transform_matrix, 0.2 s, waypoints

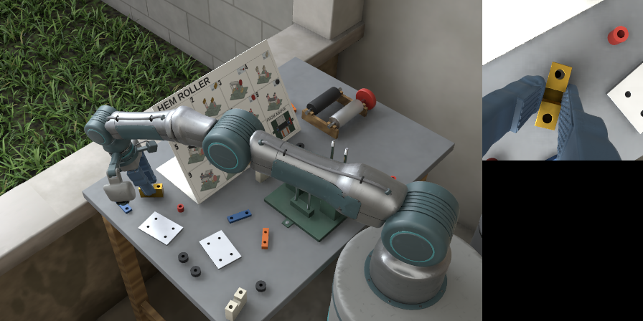R 689 256 36, -19 -23 -95, -77 64 0, 19. Base. Camera -291 669 1189, 56 -42 -72, -62 -78 -3
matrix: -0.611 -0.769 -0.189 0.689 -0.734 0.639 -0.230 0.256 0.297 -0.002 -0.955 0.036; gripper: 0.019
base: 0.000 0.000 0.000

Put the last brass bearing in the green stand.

matrix: -0.611 -0.769 -0.188 0.687 -0.733 0.639 -0.232 0.255 0.299 -0.004 -0.954 0.063; gripper: 0.000
